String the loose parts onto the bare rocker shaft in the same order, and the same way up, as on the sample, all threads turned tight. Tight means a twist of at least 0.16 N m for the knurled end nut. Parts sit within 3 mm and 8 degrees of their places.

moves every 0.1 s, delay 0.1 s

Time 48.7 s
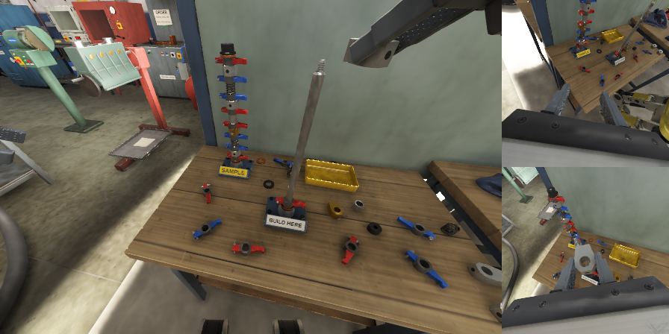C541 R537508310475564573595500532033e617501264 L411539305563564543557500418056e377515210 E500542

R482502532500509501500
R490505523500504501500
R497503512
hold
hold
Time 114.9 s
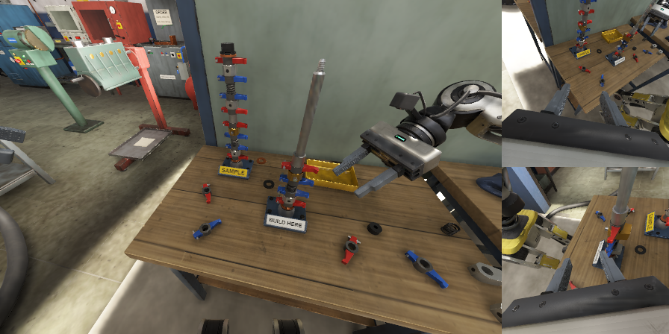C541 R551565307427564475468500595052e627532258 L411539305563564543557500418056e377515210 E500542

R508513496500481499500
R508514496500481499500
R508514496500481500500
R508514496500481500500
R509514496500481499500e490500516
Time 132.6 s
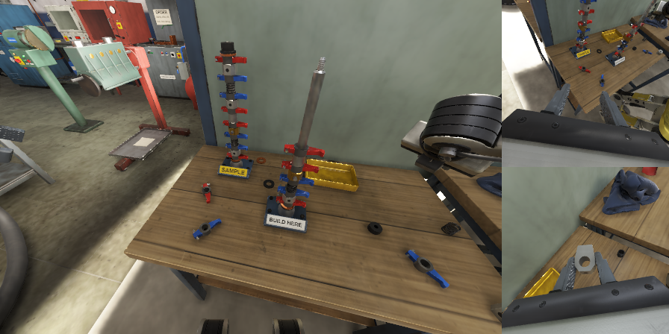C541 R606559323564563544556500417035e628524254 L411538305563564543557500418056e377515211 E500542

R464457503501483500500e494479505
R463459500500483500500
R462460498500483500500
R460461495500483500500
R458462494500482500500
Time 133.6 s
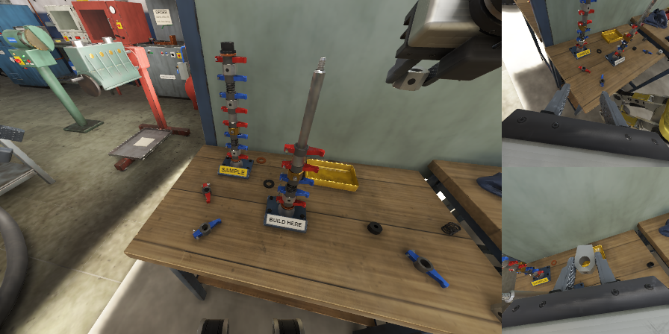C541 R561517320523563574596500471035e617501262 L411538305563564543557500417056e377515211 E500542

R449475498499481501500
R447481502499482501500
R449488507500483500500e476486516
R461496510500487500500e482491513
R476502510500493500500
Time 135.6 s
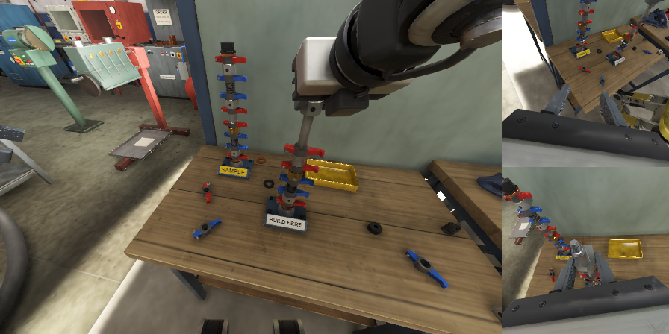C541 R529532324499564577600500501035e602497278 L411538305563564543557500417056e377515211 E500542

R501537499500504500500e492511514
R500528500500503500500e493509511
R500518500500502500517e495506507
R500509500
hold
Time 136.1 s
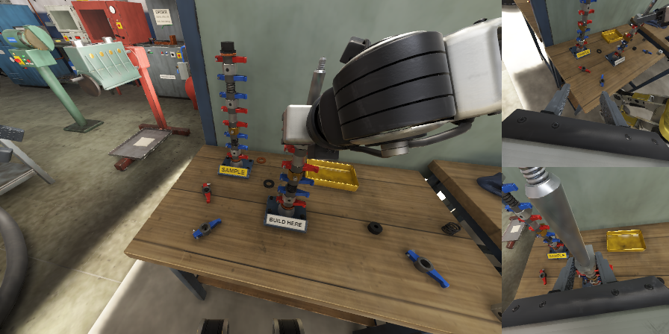C541 R530548324504564577600500495051e599501285 L411538305563564543556500417056e377515211 E500542

hold
hold
hold
R500491492496500500500
R500481484493500500500
R502470475490498500500
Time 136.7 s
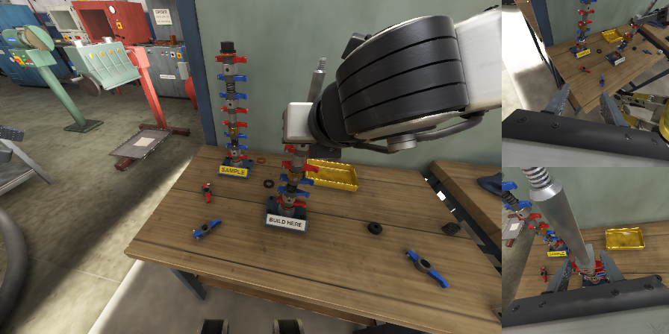C541 R529545321504567574600500495052e599501284 L411538305563564543557500417056e377515210 E500542

R508466472489496500500
R523473479489491500500
R539486490490486500500
R548500499493483499500
R549512502495482499500
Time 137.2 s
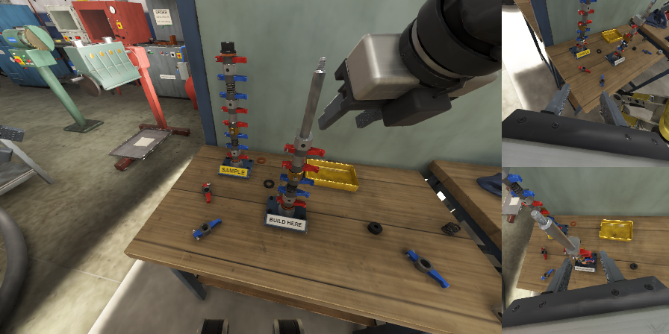C541 R542533311493579560599500511052e612502271 L411538305563564543556500417056e377515211 E500542

R544520502498482499500
R540524500500482499500
R535527496502482500500
R532530492503482501500
R530532489504482501500
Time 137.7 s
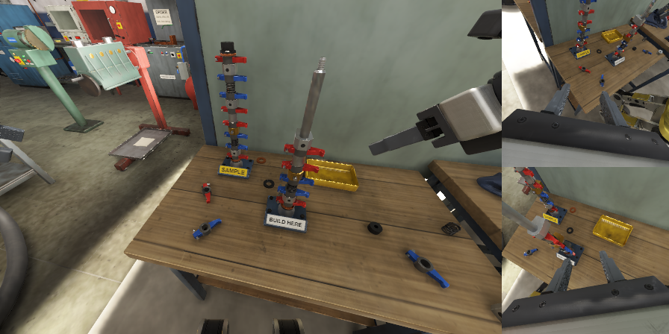C541 R564545310473580554590500544052e631526243 L411538305563564543556500417056e377515211 E500542

R528534487504482502500e499527441
R527536484505482503500e493526444
R528537482505483504500
R529537479505486504500
R530537478505489504500
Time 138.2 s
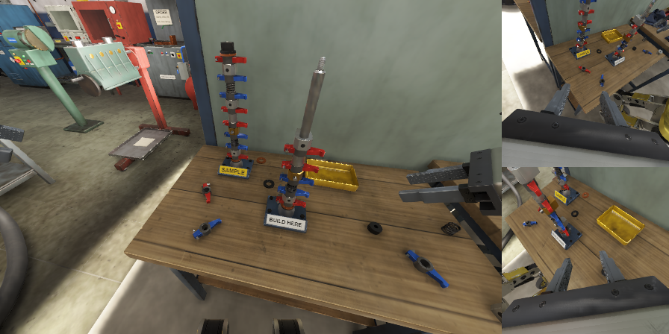C541 R579565302452573548571501571052e629540212 L411538305563564543556500417056e377515211 E500542

R532536478504493504500e483515465
R534535478503497503500e482516470
R534535478502501502500e482513473
R532536480502503502500e483512477
R527540485502505501500e486512485
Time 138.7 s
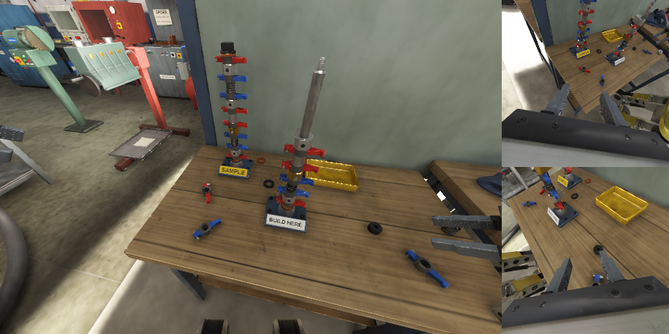C541 R597584289444566550566500575052e619549192 L411538305563564543556500417056e377515211 E500542

R519542490501505501500e490511491
R509535496e496508498
R501524501
R498512502
hold
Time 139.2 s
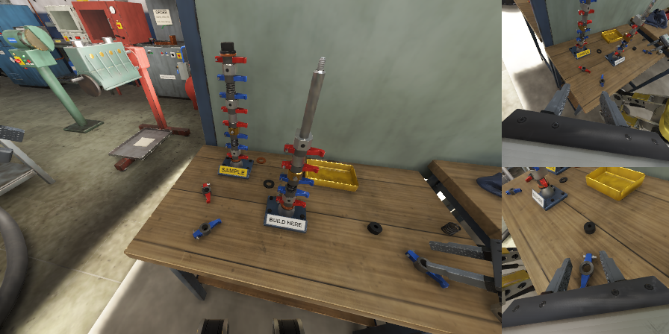C541 R603602286445564554570500572052e615554188 L411538305563564543556500417056e377515211 E500542

R500500500
hold
R500501500
R499508498
R499515497
R500517498
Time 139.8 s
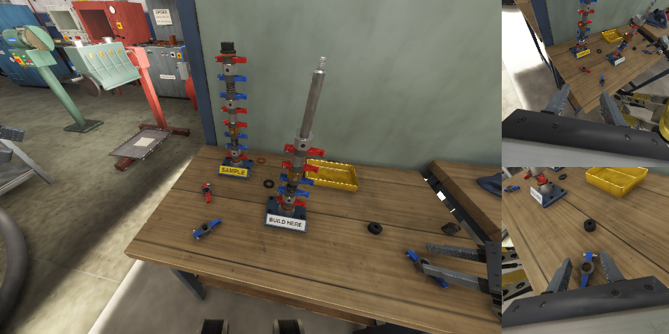C541 R603605286445564553570500572052e615554188 L411538305563564543557500417056e377515211 E500542

R500515499
R500508500
R500502500
hold
R500500500500500500460
R500500500500500500460
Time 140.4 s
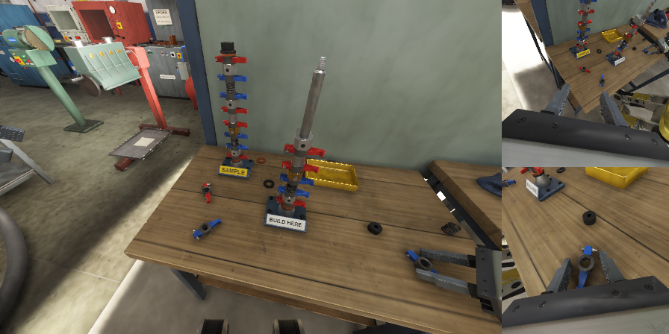C541 R603610285445564553570500572052e615555189 L411538305563564543557500418056e377515211 E500542

R500500500500500500460
hold
R500498500
R500488500e498500497
R499475500500499500500
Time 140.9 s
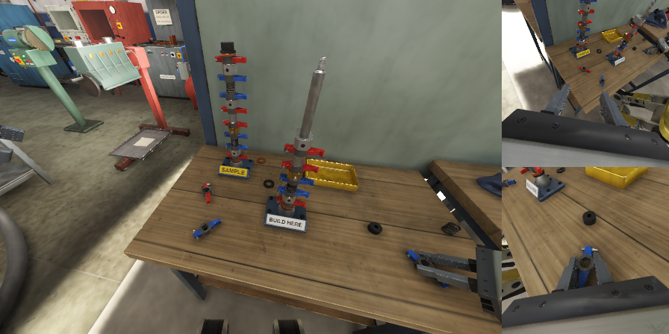C541 R602609285445564553570500572029e615555189 L411538305563564543557500417056e377515211 E500542

R496460502500497500500
R492451504500495500500e505489502
R488448506500494500500e507492506
R485448509501493501500e511491513
R480450511501491501500e514491519
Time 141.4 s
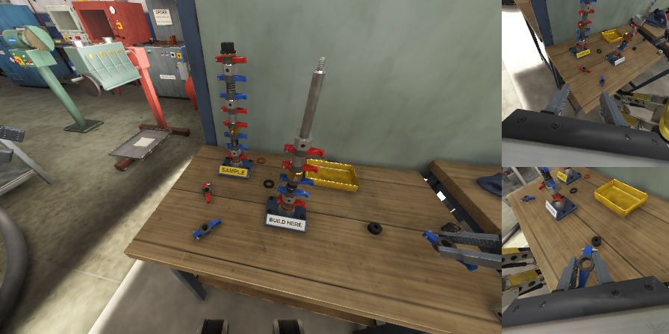C541 R599585287442565549564500577029e617551189 L411538305563564543556500417056e377515211 E500542

R476452513500490500500e517491525
R473454515500490500500e518491532
R471456517500489501500
R470457517501488501500
R470458516500488501500
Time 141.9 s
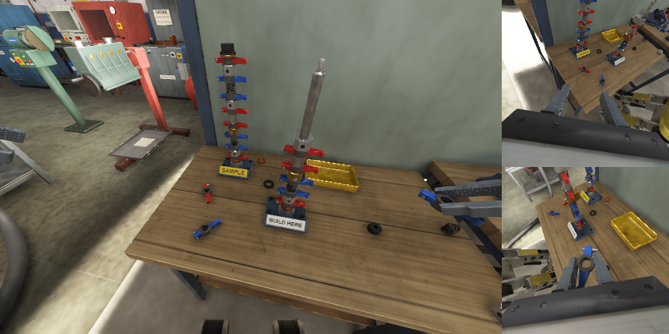C541 R585560295433565536548500588029e626545204 L411539305563564543557500418056e377515211 E500542

R470457516500488500500
R470457517501488500500
R469458516501488500500
R469458515500488501500
R470457515500489501500
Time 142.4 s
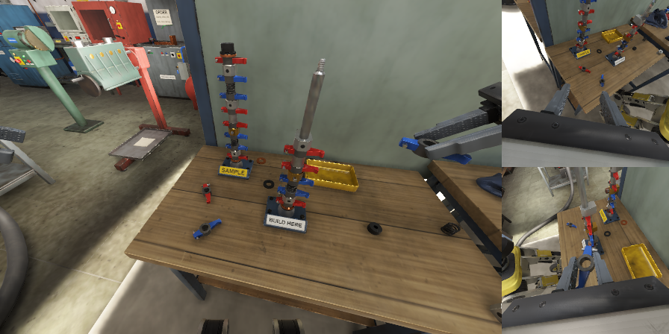C541 R568537304426565520526500597029e632533230 L411539305563564543557500418056e377515210 E500542

R470457516501489500500
R469459516500489500500
R467460516500489500500e481468542
R464464516500489501500
R460469516501489501500
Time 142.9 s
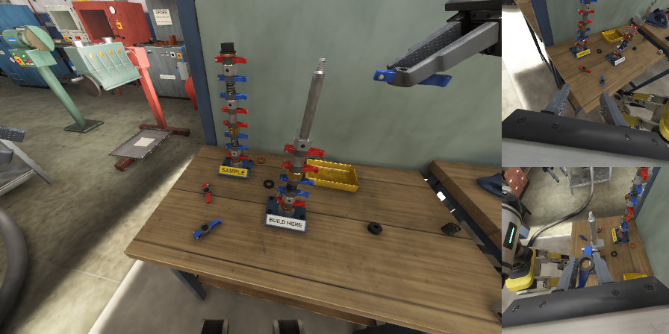C541 R551514313424565503505500600029e626516256 L411538305563564543557500418056e377515210 E500542

R456480516501491500500
R454491514500493500500
R463500510500495501500
R476504506
R489503503
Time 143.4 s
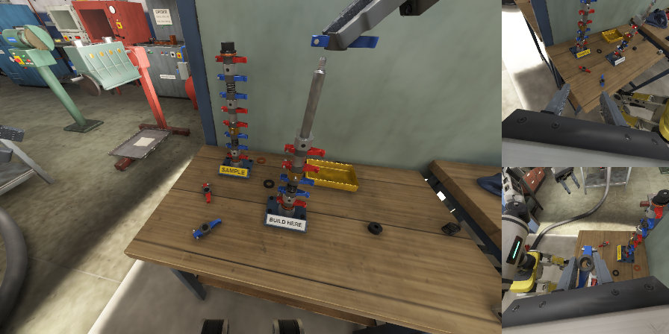C541 R529507320424564492490500599029e612506275 L411538305563564543557500418056e378515210 E500542

R497501501500500500500
hold
hold
R501506500
R500512500e504502497
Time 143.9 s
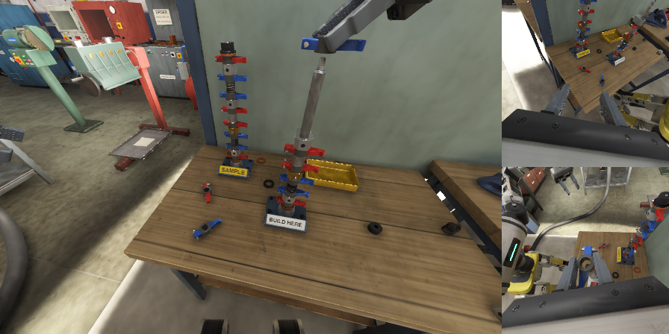C541 R527508321424564492490500599029e610506276 L411538305563564543557500417056e377515211 E500542

R500514500
R500515499
R501519500
R501524500
R501532500
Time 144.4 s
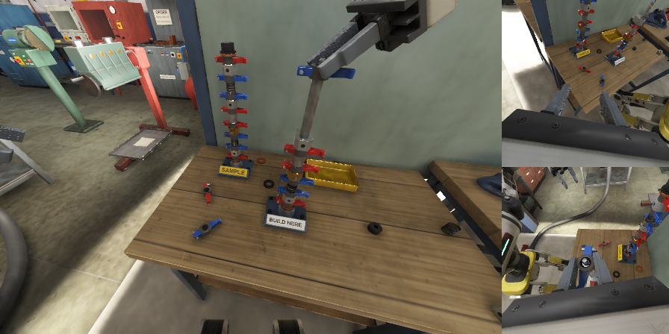C541 R527517321424564492490500599029e613509275 L411538305563564543556500417056e377515211 E500542

R501540500
R501543500
R501540500e506513497
R501531500
R501521500500500500517
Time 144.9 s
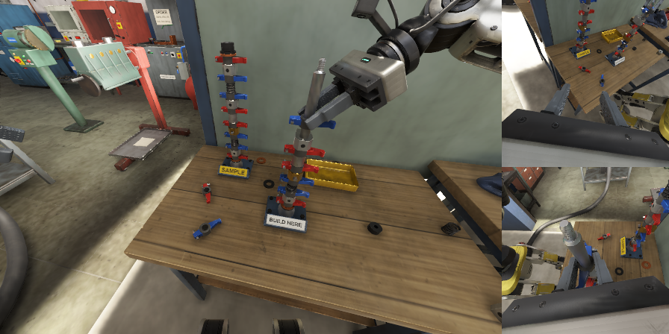C541 R527538321424564492490500599029e617518274 L411538305563564543556500417056e377515211 E500542

R501510500
R500503500
hold
hold
hold
R510492501
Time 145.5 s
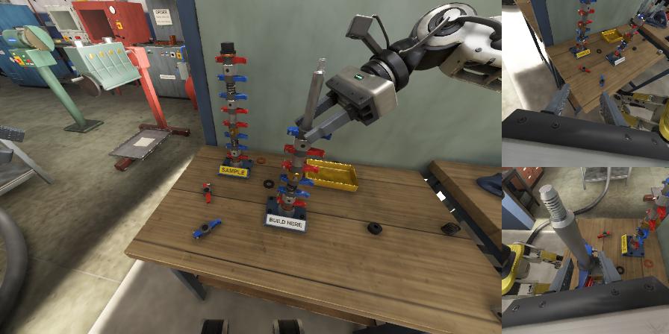C541 R527542321424564492490500600046e618520273 L411538305563564543557500417056e377515211 E500542

R520484502500501500500
R531479502500505500500
R538480502500510500500
R540490500500515500500
R538503498500518500500
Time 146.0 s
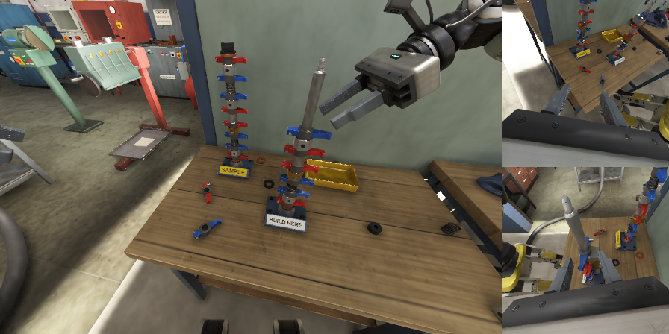C541 R540534322423564499498500600046e622520266 L411538305563564543556500417056e377515210 E500542

R535510496500519500500
R534514495500519500500
R533517495500518500500
R533519495499518500500
R532520495499519500500
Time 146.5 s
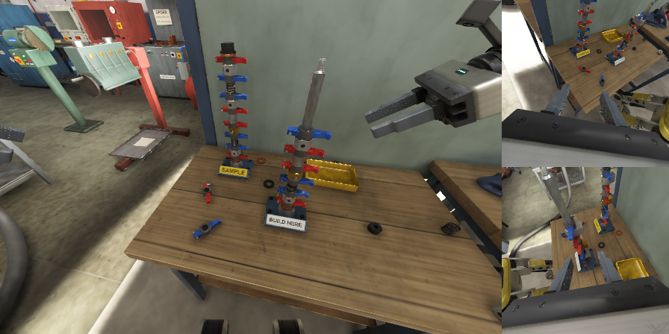C541 R560540320427564525533500594046e631527245 L411538305563564543556500417056e377515211 E500542

R532520494500519500500
R531520494500519499500
R531519494500519499500e497517466
R531519495500518500500
R530519495500518500500
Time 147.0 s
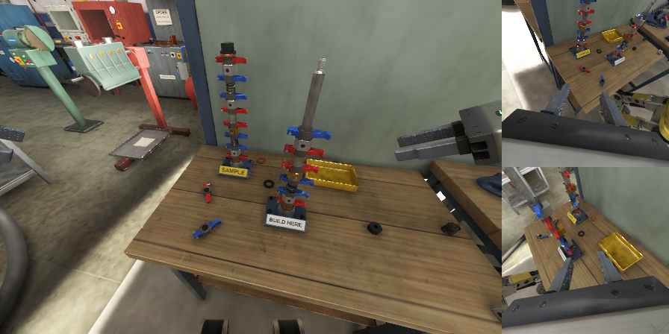C541 R577551316442564549564500576046e632536224 L411538305563564543556500417056e377515211 E500542

R530520494500519500500
R530519494500519500500
R530519494500519500500
R530519494500519500500e491505474
R531519494500518500500e491505477
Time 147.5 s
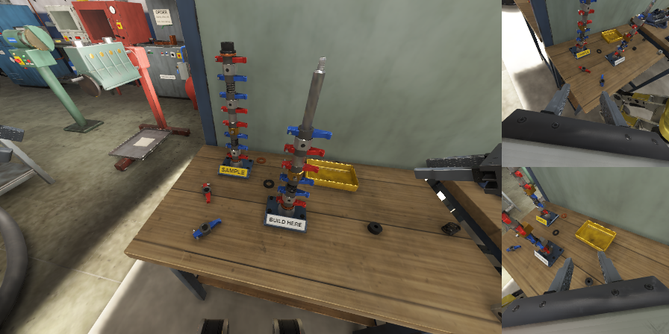C541 R594561313462564567587500549046e628541207 L411538305563564543556500417056e377515211 E500542

R531519494499518500500e492503480
R531520494499519500500e492501482
R531520494500519499500e492501484
R532520493500519499500e493500486
R533521493500519500500e494501490
